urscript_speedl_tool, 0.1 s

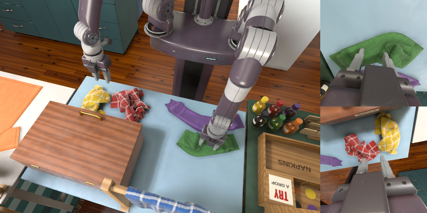R -237 633 555, 0 100 0, -96 0 28, 39. L 228 830 338, 0 100 -1, -93 0 38, 55. Base. Camera 1657, 1 84 55, 100 -1 0

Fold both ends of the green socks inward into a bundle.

speedl(in_tool([0.000, 0.000, 0.000, 0.00, 0.00, 0.00]), a=5) # right
rq_move(148) # right
speedl(in_tool([-0.004, -0.036, 0.003, 0.00, 0.00, 0.00]), a=5) # left
rq_move(105) # left
set_base([0.000, 0.000, 0.00])
